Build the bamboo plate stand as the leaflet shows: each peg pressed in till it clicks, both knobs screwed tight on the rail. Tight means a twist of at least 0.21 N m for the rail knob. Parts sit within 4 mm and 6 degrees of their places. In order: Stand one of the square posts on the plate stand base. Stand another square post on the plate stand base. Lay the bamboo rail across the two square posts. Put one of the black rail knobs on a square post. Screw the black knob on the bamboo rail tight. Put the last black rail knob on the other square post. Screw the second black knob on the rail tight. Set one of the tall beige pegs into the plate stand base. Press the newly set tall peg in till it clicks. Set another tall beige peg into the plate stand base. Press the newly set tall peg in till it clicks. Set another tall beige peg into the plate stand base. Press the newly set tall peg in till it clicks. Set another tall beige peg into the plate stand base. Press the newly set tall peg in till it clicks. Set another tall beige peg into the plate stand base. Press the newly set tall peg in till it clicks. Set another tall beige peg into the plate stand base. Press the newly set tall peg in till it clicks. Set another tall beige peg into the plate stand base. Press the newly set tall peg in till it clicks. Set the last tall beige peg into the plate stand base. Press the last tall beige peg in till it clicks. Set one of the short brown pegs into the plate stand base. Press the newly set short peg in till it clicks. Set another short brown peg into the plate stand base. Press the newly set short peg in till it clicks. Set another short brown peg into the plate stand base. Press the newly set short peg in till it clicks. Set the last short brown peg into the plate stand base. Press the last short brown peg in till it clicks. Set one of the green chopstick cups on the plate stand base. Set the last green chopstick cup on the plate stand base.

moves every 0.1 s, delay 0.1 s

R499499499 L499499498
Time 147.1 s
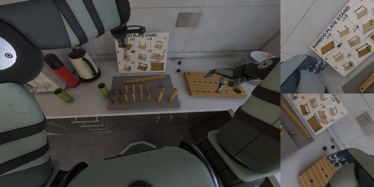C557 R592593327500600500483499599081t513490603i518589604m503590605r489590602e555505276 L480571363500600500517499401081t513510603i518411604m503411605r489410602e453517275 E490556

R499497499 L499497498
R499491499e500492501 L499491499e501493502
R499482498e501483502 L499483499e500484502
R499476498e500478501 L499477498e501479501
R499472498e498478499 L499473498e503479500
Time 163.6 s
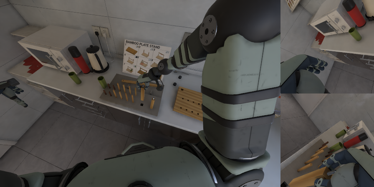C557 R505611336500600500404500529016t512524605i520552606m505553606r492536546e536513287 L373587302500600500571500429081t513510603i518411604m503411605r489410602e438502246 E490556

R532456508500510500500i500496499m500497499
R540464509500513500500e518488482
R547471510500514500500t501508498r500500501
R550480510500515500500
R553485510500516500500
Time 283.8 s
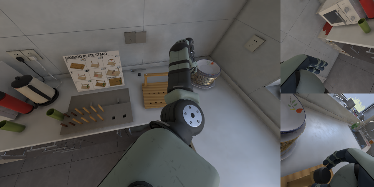C557 R597630389500600500559500419041t514513604i520567605m505567605r492534555e545565347 L357587208500600500599500488081t513510603i518411604m503411605r489410602e439506220 E452556

hold
hold
R500489499
R500479499t500498500i500502500m500502500
R497474501500497500500t500497500i500503500m500503500
R493473504500494500500t500497500m500503500
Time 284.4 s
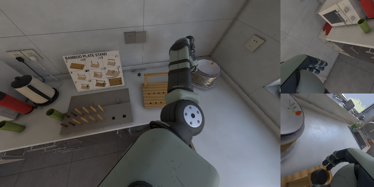C557 R597625389500600500559500419042t513512604i520566605m505567605r492534555e544562346 L357587208500600500599500488081t513510603i518411604m503411605r489410602e439506220 E452556

R488478508500489500500
R484485511500485500500
R481490512500483500500
R480493513501482500500
R480496513501482500500
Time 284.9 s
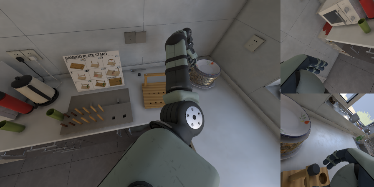C557 R590616395499600500575500434047t513510604i520569605m505569605r492534555e537554346 L357587208500600500599500488081t513510603i518411604m503411605r489410602e439506220 E452556

R479498513500483500500
R478499512500482500500
R478500512500482500500
R478501512500482500500
R478502512501482500500
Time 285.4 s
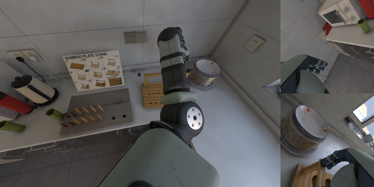C557 R578615402500600500593500463047t513509604i520569605m505569605r492534555e528549344 L357587208500600500599500488081t513510603i518411604m503411605r489410602e440506220 E452556

R478502510501482500500
R476502510500482500500
R476503510500482500500
R476504510500482500500
R476505509500482500500
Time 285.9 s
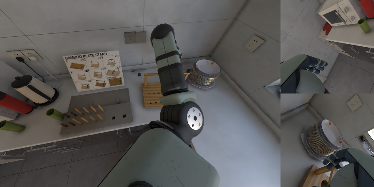C557 R566617410500600500600500497047t513509604i520569605m505569605r492534555e521546342 L357587208500600500599500488081t513510603i518411604m503411605r489410602e440506220 E452556

R476505508501482500500e485497496
R475505508501482500500
R475506507500483500500
R475507507500482500500
R475508507500482501500
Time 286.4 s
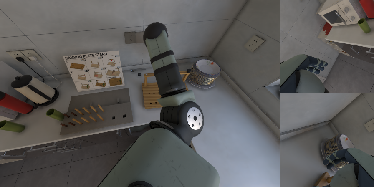C557 R552620415500600500595500531047t513509604i520569605m505569605r492534555e514544340 L357587208500600500599500488081t513510603i518411604m503411605r489410602e440506220 E452556

R474508506500482501500
R474508505500482500500
R474509505501482500500
R474510505501482500500
R473511504500482500500
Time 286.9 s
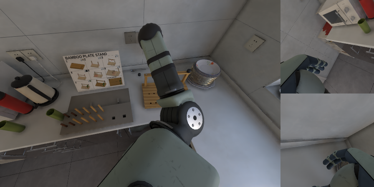C557 R538625419500600500579500561047t513509604i520569605m505569605r492534555e509544339 L357587208500600500599500488081t513510603i518411604m503411605r489410602e440506220 E452556

R473511503500482500500
R473512503500482501500
R473513502500482501500
R473515502500482500500
R473517501500482500500
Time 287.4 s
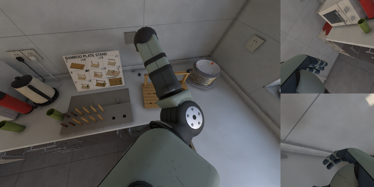C557 R523632422500600500554500584047t513509604i520569605m505569605r492534555e505547338 L357587208500600500599500488081t513510603i518411604m503411605r489410602e440506220 E452556

R472518501501482501500
R472519500501482501500
R472523500500482500500
R472528499500483500500
R476532499500485500500
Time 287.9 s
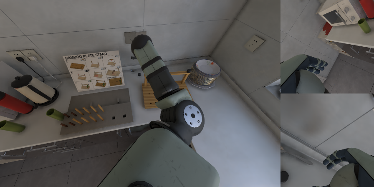C557 R507644423500600500522500598047t513509604i520569605m505569605r492534555e502555340 L357587208500600500599500488081t513510603i518411604m503411605r489410602e440506220 E452556

R482533498500488501500
R490528498500493501500
R496519499
R499509499501499500500
hold
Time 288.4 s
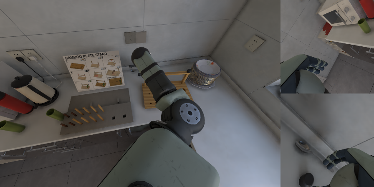C557 R499659423500600500504500600047t513509604i520569605m505569605r492534555e502568341 L357587208500600500599500488081t513510603i518411604m503411605r489410602e440506220 E452556

hold
hold
hold
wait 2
R501498499
hold
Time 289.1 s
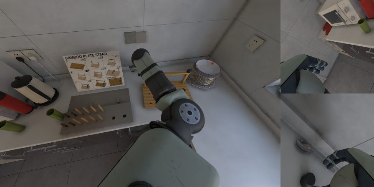C557 R499660423500600500503500600047t513509604i520569605m505569605r492534555e501569342 L357587208500600500599500488081t513510603i518411604m503411605r489410602e440506220 E452556

hold
hold
R500508498
R499517497t500503500i500498500m500498500
R499521498i500499500m500499500
R500520499t500510499i499495500m500496499r500500499
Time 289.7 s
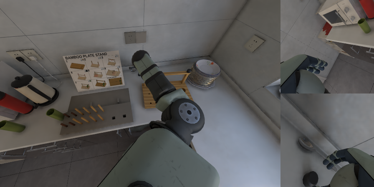C557 R498664423500600500503500600047t513510604i520569605m505569605r492534555e502572342 L357587208500600500599500488081t513510603i518411604m503411605r489410602e440506220 E452556

R501516498t500502500i500498500m500497500r500500501
R500510498t500505500i500496500m500497500r500499500
R500504498t500497501i500500501m500500501r500500501
hold
Ri500501500
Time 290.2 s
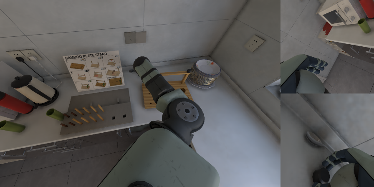C557 R498671423500600500503500600037t513516604i520565605m505565605r492534555e503579342 L357587208500600500599500488081t513510603i518411604m503411605r489410602e440506220 E452556

R500499499t500502500i500497500m500498500
Rt500506500i500494500m500494500
hold
Rt500505500i500494500m500494500
Rt500505500i500494500m500494500
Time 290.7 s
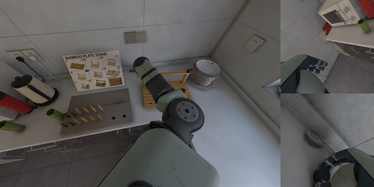C557 R498672423500600500503500600029t513518605i520560606m505561606r492534556e503579342 L357587208500600500599500488081t513510603i518411604m503411605r489410602e440506220 E452556

Rt500505500i500494500m500494500
Rt500502499i500498499m500499499
Rt501510497i499495498m500496498r500500499
Rt502519494i499492497m499492496r500500497
Rt502524492i498489497m499489496
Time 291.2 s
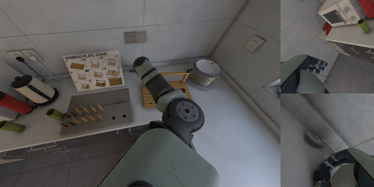C557 R498671423500600500503500600023t513521604i520556605m505557605r492534555e503579342 L357587208500600500599500488081t513510603i518411604m503411605r489410602e440506220 E452556

Rt502522493i499489497
Rt501521493i499488497m500489496r500500498
Rr500500498
R501493499r500500498
R501487499
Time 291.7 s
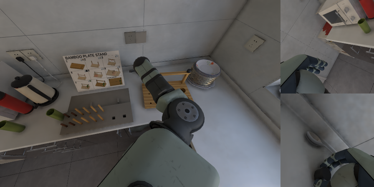C557 R498671423500600500503500600021t513522604i521555605m505557605r492534551e503579342 L357587208500600500599500488081t513510603i518411604m503411605r489410602e440506220 E452556

R500484498r500500498e494489497
R500483498
R500484499
R500488499r500501498
R500492499
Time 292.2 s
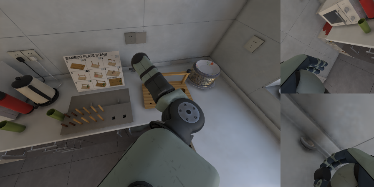C557 R498664423500600500503500600021t513522604i521555605m505557605r492534549e501573342 L357588208500600500599500488081t513510603i518411604m503411605r489410602e440506220 E452556

hold
hold
Rr500501499
R501497499
R501490498
R501481495
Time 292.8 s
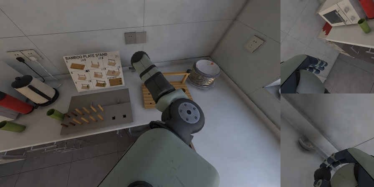C557 R499663423500600500504500600021t513522604i521555605m505557605r492536547e501572341 L357588208500600500599500488081t513510603i518411604m503411605r489410602e440506220 E452556

R502471490
R505464485500501500500
R508460478
R510458472
R510460469
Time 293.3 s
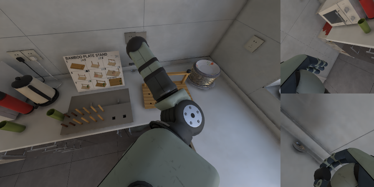C557 R501645415500600501504499600021t513522604i521555605m505557605r492536547e498554337 L357588208500600500599500488081t513510603i518411604m503411605r489410602e440506220 E452556

R511461467499501500500
R512464465
R513467463500501499500e496467471
R513470462500501499500e497470469
R513472462499502500500e500472470
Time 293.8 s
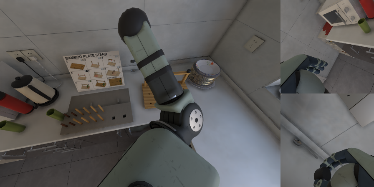C557 R507625397500600501506499600021t513522604i521555605m505557605r492536547e496530324 L357588208500600500599500488081t513510603i518411604m503411605r489410602e440506220 E452556

R512479465
R510488470
R508498480
R505505489
R502505495
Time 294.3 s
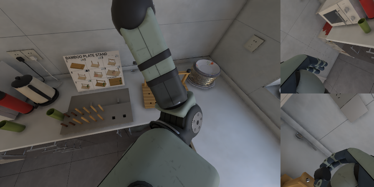C557 R512618382500600500508500600021t513522604i521555605m505557605r492536547e497519312 L357588208500600500599500488081t513510603i518411604m503411605r489410602e440506221 E452556

R501502498
hold
hold
hold
hold
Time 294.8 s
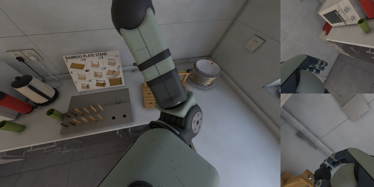C557 R512620381500600500507500600021t513522604i521555605m505557605r492536547e496519312 L357588208500600500599500488081t513510603i518411604m503411605r489410602e440506220 E452556

R501500500
hold
R501500500
hold
Ri497488496
hold
